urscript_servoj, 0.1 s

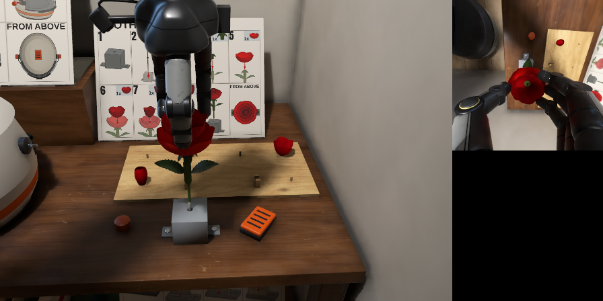R joints -40 36 -56 107 -142 -55 131, 691 -6 238, 4 1 -100, 96 29 4, 64, tips 0 -45 176, 30 28 178, 0 43 178, -30 29 178. Torso joints 513. Base. Camera 257 -170 482, 81 19 -55, 23 -97 1
servoj([-0.7058, 0.6303, -0.9692, 1.8673, -2.4833, -0.9566, 2.2832])
rq_move(147)
set_thumb([0.000, -0.045, 0.176])
set_index([0.030, 0.028, 0.178])
set_middle([0.000, 0.043, 0.178])
set_ring([-0.030, 0.029, 0.178])
set_torso([0.513])
set_base([0.000, 0.000, 0.0000])

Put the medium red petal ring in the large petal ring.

servoj([-0.6987, 0.6308, -0.9823, 1.8294, -2.4949, -0.9948, 2.2916])
rq_move(124)
set_thumb([0.000, -0.053, 0.176])
set_index([0.030, 0.040, 0.178])
set_middle([0.000, 0.050, 0.178])
set_ring([-0.030, 0.041, 0.178])
